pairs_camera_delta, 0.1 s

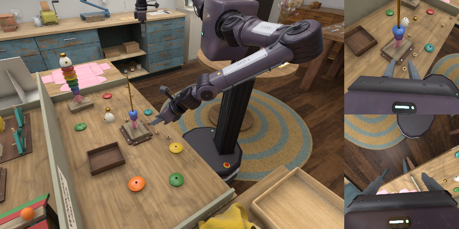R -174 -503 1162, -1 79 62, 12 61 -78, 110. L -68 22 825, -65 39 66, 40 -56 72, 34. Camera 626, 0 -79 -61

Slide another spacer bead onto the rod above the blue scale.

R: position x=+0 y=+0 z=+0 | L: position x=+31 y=+33 z=+14 rotation rx=+0.1 ry=+4.6 rz=+3.5
